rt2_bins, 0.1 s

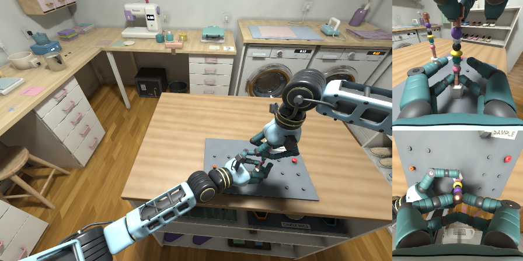R 449 -183 151, 0 0 -100, 10 -99 0, 9, tips 19 -12 108, 19 13 108, -19 4 107, -19 -5 107. L 466 -180 82, 50 -86 -11, -87 -50 0, 32, tips 19 24 131, 19 -24 131, -19 -13 129, -19 9 128. Base. Camera 134 6 562, 69 6 -72, 9 -100 0

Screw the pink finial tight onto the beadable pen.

0 130 130 129 128 128 85 255 128 128 128 128 128 128 128 128 128 128 128 128 128 128 128 128 128 128 183 128 128 128 128 128 128 128 128 128 128 128 128 128 128 128
